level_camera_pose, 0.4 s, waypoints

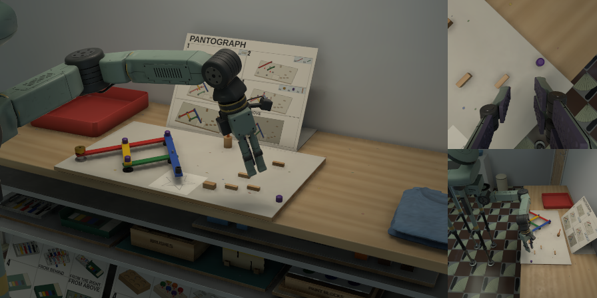R 70 648 1452, 30 95 9, 30 0 -95, 31. Base. Camera 753, 0 39 92, 100 0 0
R517662613530595509530500405031 B500500500

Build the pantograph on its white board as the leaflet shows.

R529664608525597506522500402031
